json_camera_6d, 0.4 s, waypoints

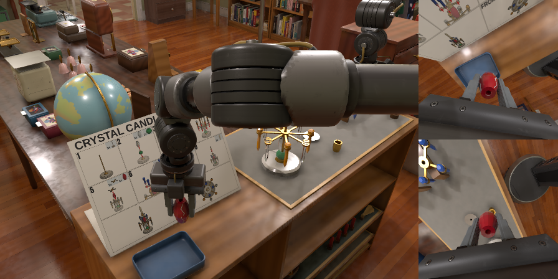R 474 -114 1142, 0 83 56, 42 51 -75, 36. L -63 161 793, 1 83 56, 100 4 -9, 37. Camera 728, -1 -83 -56
{"right": {"position": [0.474, -0.114, 1.142], "rotation": [0.906, -0.240, 0.349, 0.424, 0.507, -0.750], "gripper": 0.036}, "left": {"position": [-0.063, 0.161, 0.793], "rotation": [0.094, -0.560, 0.823, 0.995, 0.041, -0.086], "gripper": 0.037}}

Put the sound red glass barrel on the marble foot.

{"right": {"position": [0.392, -0.168, 1.063], "rotation": [0.906, -0.240, 0.349, 0.424, 0.507, -0.751], "gripper": 0.032}, "left": {"position": [-0.095, 0.225, 0.794], "rotation": [0.094, -0.561, 0.823, 0.996, 0.046, -0.082], "gripper": 0.031}}
